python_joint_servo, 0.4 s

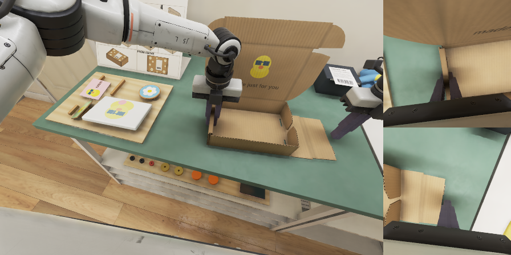R joints 90 58 -97 79 -88 84 -159, 514 -400 804, 0 0 -100, 1 -100 0, 0. L joints 104 2 -120 71 -67 68 -119, 511 2 798, 1 0 -100, 1 -100 0, 12. Torso joints 272. Base. Head 9 53. Camera 141 12 1233, 60 10 -79, 16 -99 0
right.servo_j([1.577, 1.006, -1.692, 1.386, -1.542, 1.462, -2.773])
right.gripper.move(0.000)
left.servo_j([1.807, 0.039, -2.090, 1.232, -1.163, 1.190, -2.083])
left.gripper.move(0.012)
torso.move(0.272)
base.move(0.000, 0.000, 0.000)
head.move(0.159, 0.917)

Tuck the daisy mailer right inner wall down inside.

right.servo_j([1.558, 0.993, -1.695, 1.377, -1.548, 1.440, -2.766])
right.gripper.move(0.001)
left.servo_j([1.777, 0.033, -2.101, 1.218, -1.166, 1.174, -2.087])
left.gripper.move(0.008)
torso.move(0.271)
base.move(0.000, 0.000, 0.001)
